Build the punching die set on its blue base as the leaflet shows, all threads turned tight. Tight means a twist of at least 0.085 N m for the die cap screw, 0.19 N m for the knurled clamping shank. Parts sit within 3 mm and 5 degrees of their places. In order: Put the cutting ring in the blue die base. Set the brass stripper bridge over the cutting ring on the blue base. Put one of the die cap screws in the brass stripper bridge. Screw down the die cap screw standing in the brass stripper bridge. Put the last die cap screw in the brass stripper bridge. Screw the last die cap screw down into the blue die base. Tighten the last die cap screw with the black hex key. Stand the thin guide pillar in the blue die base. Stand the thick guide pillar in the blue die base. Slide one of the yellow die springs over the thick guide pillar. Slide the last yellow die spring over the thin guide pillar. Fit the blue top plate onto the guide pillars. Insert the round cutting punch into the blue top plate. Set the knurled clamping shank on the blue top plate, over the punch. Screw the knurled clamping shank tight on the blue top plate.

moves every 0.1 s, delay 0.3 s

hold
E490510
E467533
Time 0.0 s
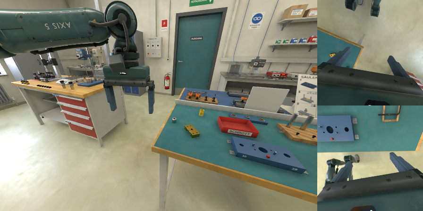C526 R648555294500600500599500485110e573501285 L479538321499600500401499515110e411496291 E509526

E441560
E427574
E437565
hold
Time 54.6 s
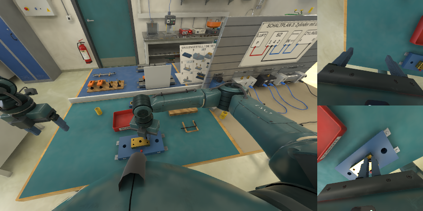C545 R486615311500600501594500467009e560557319 L392593307500600500599500517095e366529237 E490545

R501501499499534500500e500505498
hold
R501501499500502499500
hold
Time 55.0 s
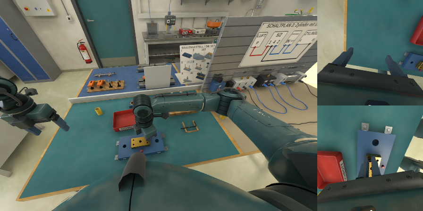C545 R486615311500600500544500410009e560562317 L392594307500600500599500517095e366529237 E490545

hold
R501501499500499500510
R501501499500499500508
hold
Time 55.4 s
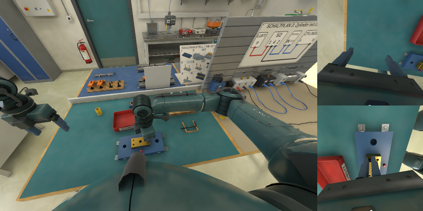C545 R486615311500600500539500408009e560562317 L392594307500600500599500517095e366529237 E490545

hold
R499500500500496500500
R499500500500477500500
R500500500500456500500
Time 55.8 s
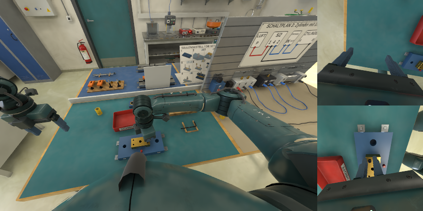C545 R486616311500600500540500408017e560562317 L392594307500600500599500517095e366529237 E490545

R500500500500445500500
R500499501500443500500e499487504
R500499500500443500500
R500500500500443500500
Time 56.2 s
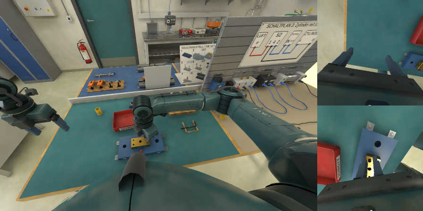C545 R486616311500600500574500432017e560561318 L392594307500600500599500517095e366529237 E490545

R500500500500443500500
R500500501501443500500e498488503
R500500500501443500500
R500500500500443499500
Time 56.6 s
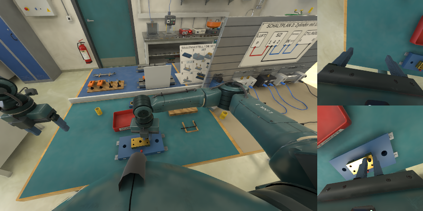C545 R486615311500600500600500507017e560556319 L392594307500600500599500517095e366529237 E490545

R500500500500443499500
R500500500500443500500e499489502
R500500500500443500500
R500500500500443500500
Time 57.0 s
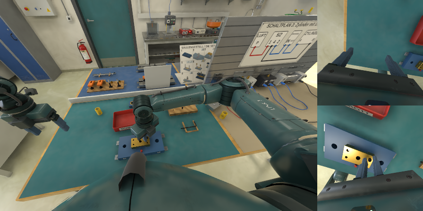C545 R486615311500600500562500579017e560552320 L392593307500600500599500517095e366529237 E490545

R500500500500444500500
R500500500500443500500
R500500500501443500500e497492501
R500500500501444500500
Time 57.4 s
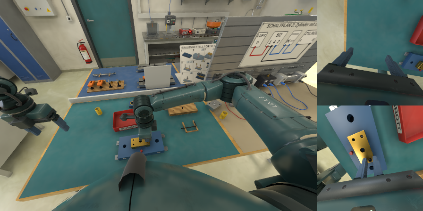C545 R486615311500600500484500599017e559548321 L392593307500600500599500517095e366529237 E490545

R500500500500444500500
R500500500500443500500
R500500500500443500500e498491501
R500500500500442500500
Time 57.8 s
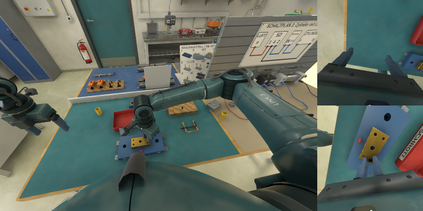C545 R486615311499600500417499556017e559545321 L392593307500600500599500517095e366529237 E490545

R500499500501443500500
R500500500501443500500
R500500499500442500500
R500500500500443499500
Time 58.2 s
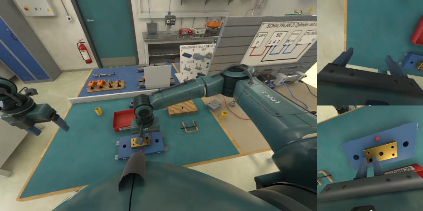C545 R486615311500600499403500477017e558542322 L392593307500600500599500517095e366529237 E490545

R500500500500444500500e497494500
R500500500500448500500 Le500500500
R500500500500466500500
R500500500500486500500
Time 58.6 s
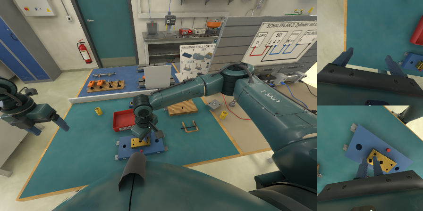C545 R486615311501600500451500413017e558541322 L392594307500600500599500517095e366529237 E490545

hold
R500500500500500500483
hold
hold
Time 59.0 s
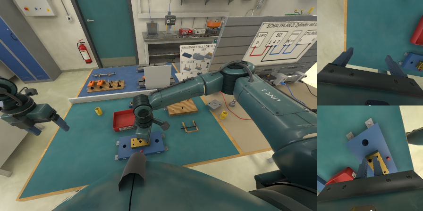C545 R486615311500600499490499401017e557540322 L392594307500600500599500517095e366529237 E490545

hold
R500500500500504500500
R500500500500523500500e499499500
R500501500500544500500
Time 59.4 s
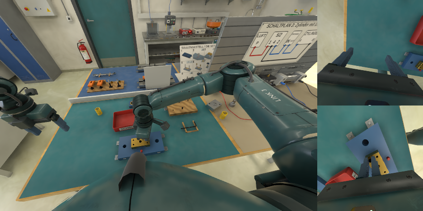C545 R486615311501600500490500401009e557540322 L392594307500600500599500517095e366529237 E490545

R500501500500555500500
R500501500500556500500
R500501500500557500500e503503500
R500501500500557501500
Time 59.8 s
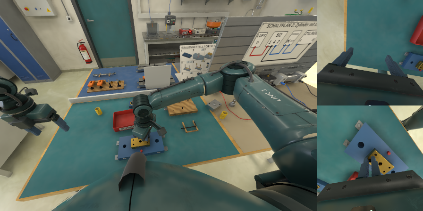C545 R486615311500600499450500413009e557540322 L392594307500600500599500517095e366529237 E490545

R500501500500556500500
R500501500500557500500
R501501501500557500500e501506499
R501501501500557500500
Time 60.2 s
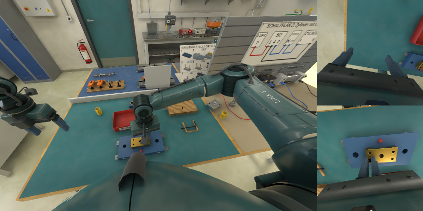C545 R486615311499600500403499477009e558542322 L392593307500600500599500517095e366529237 E490545

R501501501499557500500
R501501501499557500500e503504500
R501501500500557500500
R502501500500557500500
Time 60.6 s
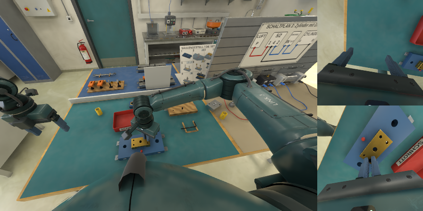C545 R486616311499600500417499556009e559545321 L392594307500600500599500517095e366529237 E490545

R502501500500557500500
R502501500499557500500
R502501500499557499500e501506499
R502501500499558499500
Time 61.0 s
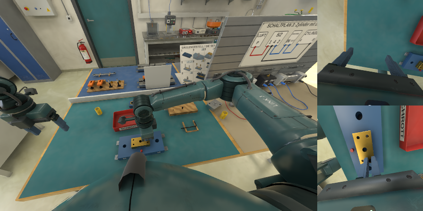C545 R485615311499600501485499599009e559547321 L392593307500600500599500517095e366529237 E490545

R502501499499557499500
R502501499499557500500
R502501499499557500500
R502501499499557500500e501508498
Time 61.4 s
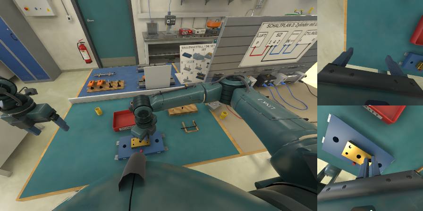C545 R485615311500600501562499578009e560550321 L392593307500600500599500517095e366529237 E490545

R502501499499557500500
R501501499499556500500
R501501499499557500500
R501501499499556500500e500509497
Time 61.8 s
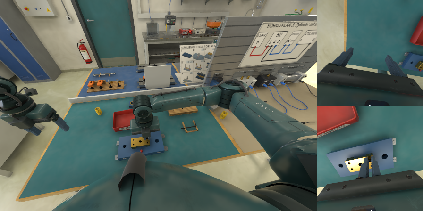C545 R486615311500600501600500508009e560555320 L392593307500600500599500517095e366529237 E490545

R501501499500556500500
R501501499500553500500
R501501499499534500500
R500501499499513500500
